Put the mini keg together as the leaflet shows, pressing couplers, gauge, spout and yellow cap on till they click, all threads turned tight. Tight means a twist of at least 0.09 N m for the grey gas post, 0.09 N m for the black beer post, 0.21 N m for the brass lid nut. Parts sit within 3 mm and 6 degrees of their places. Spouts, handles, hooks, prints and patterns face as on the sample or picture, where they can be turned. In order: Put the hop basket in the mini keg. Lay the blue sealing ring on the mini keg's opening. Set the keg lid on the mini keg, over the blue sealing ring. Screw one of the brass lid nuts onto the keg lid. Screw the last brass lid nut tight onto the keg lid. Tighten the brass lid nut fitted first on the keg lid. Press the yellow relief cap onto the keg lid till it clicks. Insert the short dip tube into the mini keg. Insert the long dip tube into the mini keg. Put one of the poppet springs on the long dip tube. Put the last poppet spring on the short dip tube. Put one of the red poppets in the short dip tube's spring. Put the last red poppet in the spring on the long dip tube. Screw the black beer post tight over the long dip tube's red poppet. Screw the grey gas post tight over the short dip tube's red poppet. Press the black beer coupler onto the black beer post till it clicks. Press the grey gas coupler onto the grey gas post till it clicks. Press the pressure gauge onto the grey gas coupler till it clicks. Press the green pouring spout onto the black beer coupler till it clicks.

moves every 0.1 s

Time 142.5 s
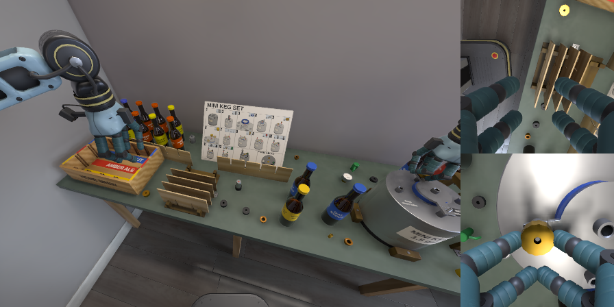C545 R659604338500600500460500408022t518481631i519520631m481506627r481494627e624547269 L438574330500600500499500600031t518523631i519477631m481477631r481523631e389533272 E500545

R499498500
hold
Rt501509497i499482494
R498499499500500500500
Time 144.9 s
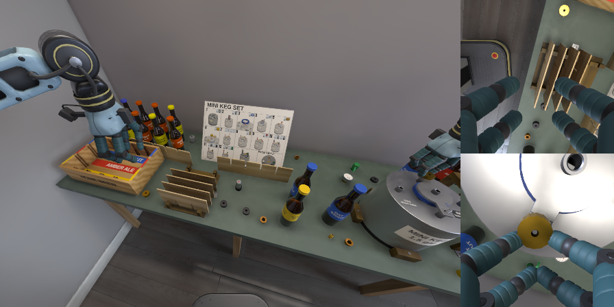C545 R662604340500600500401500485018t518481630i519516630m481505627r481495627e620547276 L438574330500600500499500600031t518523631i519477631m481477631r481523631e389533272 E500545

R500498496500505500500i498469482
Ri498469482
Ri498469482
Ri498469482
Ri498469482
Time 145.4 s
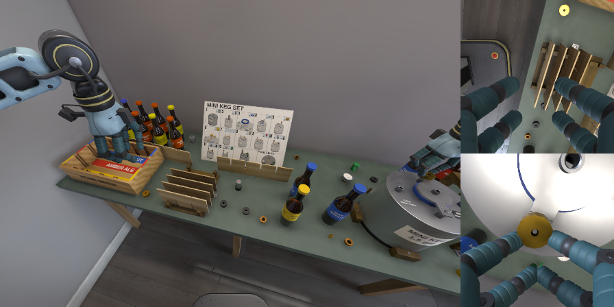C545 R663604341500600500401500488018t518481630i519516630m481505627r481495627e620547276 L438574330500600500499500600031t518523631i519477631m481477631r481523631e389533272 E500545

R500499497500511500500i498469482
R502499497500527500500i498469482
R505499496500542500500i498469482
R506499494500549500500i497470483
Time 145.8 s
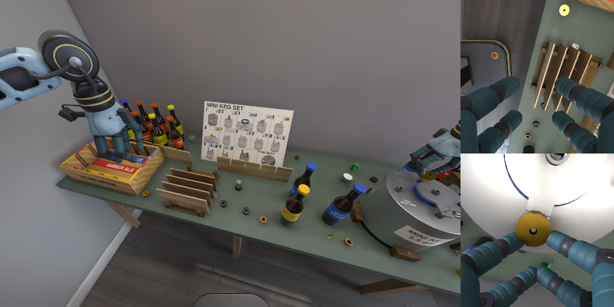C545 R663604341500600501401500512013t517483630i519512629m481505627r481495627e619548277 L438574330500600500499500600031t518523631i519477631m481477631r481523631e389533272 E500545

R505499492499542500500i497473485
Ri497476486
Rt501519492i500475486m500478486r500523486
R498500494500504500500m500477486
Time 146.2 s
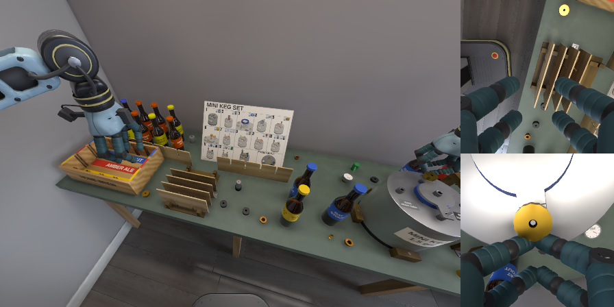C545 R665603340500600500411500546000t518492627i519505626m481505627r481495627e617548279 L438574329500600500499500600031t518523631i519477631m481477631r481523631e389533271 E500545

Ri500481489m500478487r500522487
Rt501510496i500484492m500481489r500519489
Rt501505499i500491497m500486493r500514493
Rt501503500i500495498m500490495r500511495
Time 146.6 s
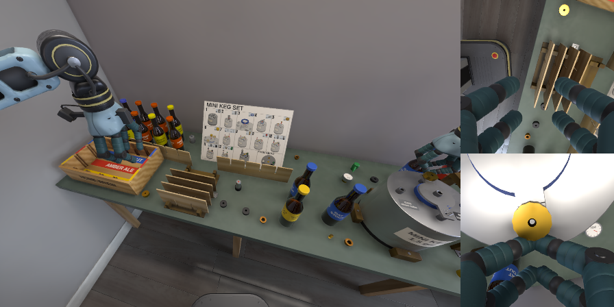C545 R665603340500600500412500547000t517494627i519502626m481505628r481494628e617548279 L438574329500600500499500600031t518523631i519477631m481477631r481523631e388533271 E500545

Rt501500501i500500501m500495498r500505498
Rt501494502i500509503m500505501r500496501
Rt501491503i500514505m500511503r500490503
Rt501491503i500515505r500490503
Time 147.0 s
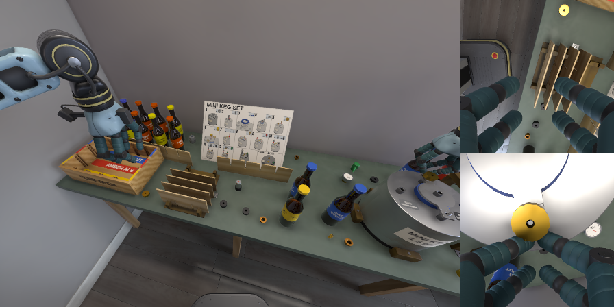C545 R665603340500600500412500547005t517489629i519511629m481512630r481489630e617548279 L438574329500600500499500600031t518523631i519477631m481477631r481523631e389533271 E500545

Rt501490503i500513504r500492502
Rt502490503i500505501m500504501
Rt503491503i500501500
Rt503488502i500502499m500505500r500496500
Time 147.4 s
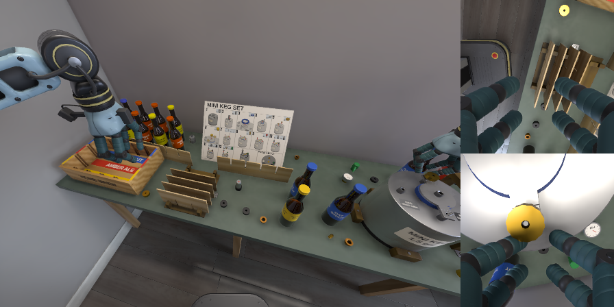C545 R665603340500600501412500547019t517484631i519518632m481517631r481483631e618548279 L438574329500600500499500600031t518523631i519477631m481477631r481523631e389533271 E500545

Rt504489502
Rt503489501
Rt503492501
Rt503489501i500504500m500504500r500496500
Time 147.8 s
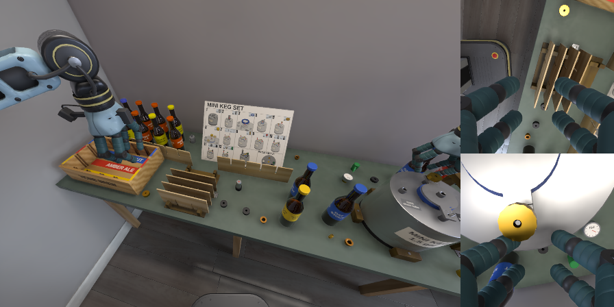C545 R665603341500600501412500547027t517478631i519520631m481521631r481480631e618548279 L439574329500600500499500600031t518523631i519477631m481477631r481523631e389533271 E500545

Rt504489501r500496500
hold
Rt502498500
Rt499505500
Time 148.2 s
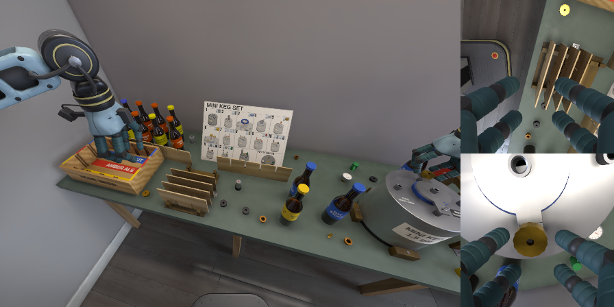C545 R665603340500600500412500547040t521468632i519524631m481524631r481476631e618548279 L438574330500600500499500600031t518523631i519477631m481477631r481523631e389533273 E500545

Rt498507499
Rt498506499
Rt499505499
Rt499501499i500504500m500504500r500496500
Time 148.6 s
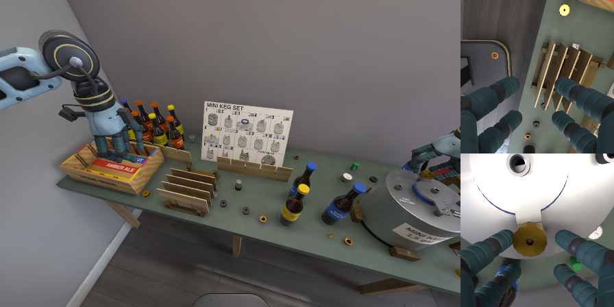C545 R665604340500600500412500547035t519473631i519524631m481524631r481476631e618548279 L438574330500600500499500600031t518523631i519477631m481477631r481523631e389533273 E500545

hold
hold
hold
Rt500498500i500504500m500504500r500496500
Rt500497500
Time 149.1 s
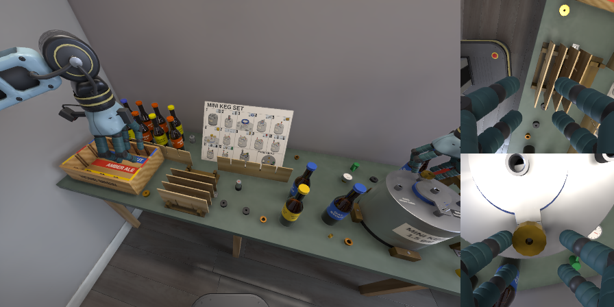C545 R665604340500600500412500547041t518471631i519528631m481528631r481472631e618548279 L438574330500600500499500600031t518523631i519477631m481477631r481523631e389533272 E500545

hold
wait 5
R499499498
R499499497
hold
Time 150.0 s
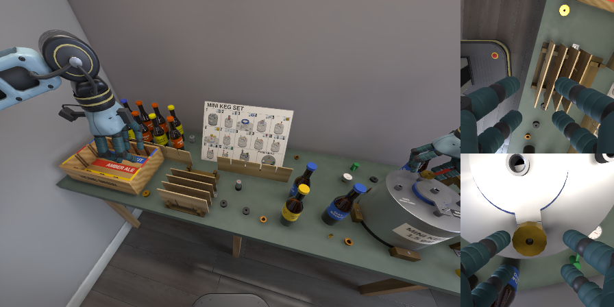C545 R665604340500600500412500547046t518468631i519531631m481531631r481469631e618548279 L438574330500600500499500600031t518523631i519477631m481477631r481523631e389533272 E500545

hold
hold
hold
R501499498
R503499497t500505500i500495500m500495500r500505500
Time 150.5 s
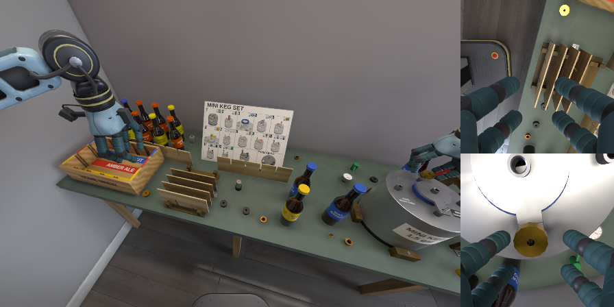C545 R666604340500600500412500547046t518468631i519531631m481531631r481469631e618548279 L438574330500600500499500600031t518523631i519477631m481477631r481523631e389533272 E500545

R503499497500498500500
R501499498500495500500t500505500m500495500r500505500
R498499499500489500500t500503500i500495499m500494499r500506499
R496499500500480500500t500510497i500484495m500484495r500517495
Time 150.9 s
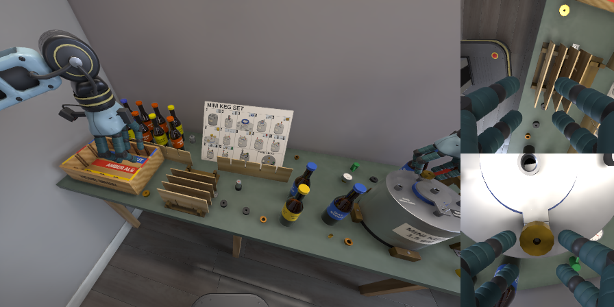C545 R667604339500600500409500543036t518474631i519526631m481526631r481475631e617549281 L438574330500600500499500600031t518523631i519477631m481477631r481523631e389533272 E500545

R493499499500463500500t500501500i500499500m500500501r500500499
R490499499500446500500t500498501m500504501r500496501e508494488
R488499497501435500500t500496502i500506502e511492483 Le501501502
R488499496501431500500
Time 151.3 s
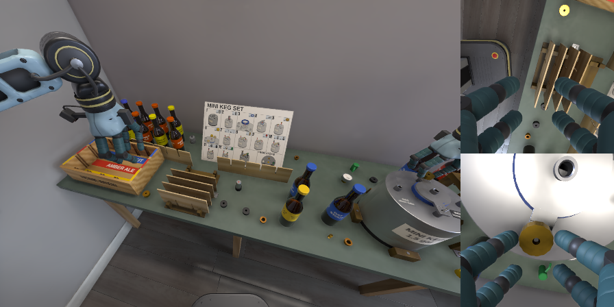C545 R664604340500600500401500489033t518475631i519524631m481524631r481476631e620548277 L439575330500600500499500600031t518523631i519477631m481477631r481523631e389533272 E500545

R489500493500430500500t500499500i500502500
R490499492500429500500
R491499491500429500500
R493499489501429500500
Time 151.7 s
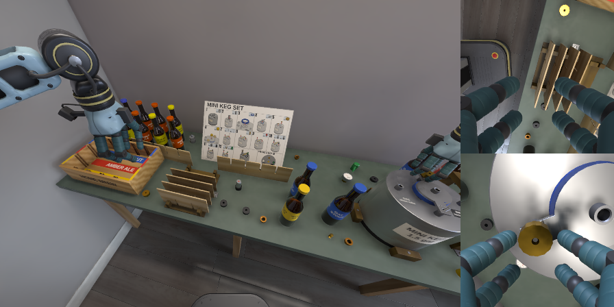C545 R661603338500600500433500426036t518474631i519526631m481525631r481475631e623546271 L438574330500600500499500600031t518523631i519477631m481477631r481523631e389533272 E500545

R496498488501429500500
R498498487501429500500
R500499488500429500500
R502499489500429500500
